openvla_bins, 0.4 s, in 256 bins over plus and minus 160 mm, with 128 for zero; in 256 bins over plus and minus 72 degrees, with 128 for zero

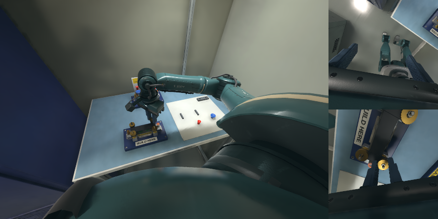R -58 45 519, 0 70 72, -81 -42 41, 22. L -332 85 115, 0 70 71, 82 -40 40, 110. Base. Head -34 46. Camera 478, 0 -70 -71

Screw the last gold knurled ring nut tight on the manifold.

128 127 129 128 160 161 0 128 128 128 128 128 128 255 128 128 128 128 128
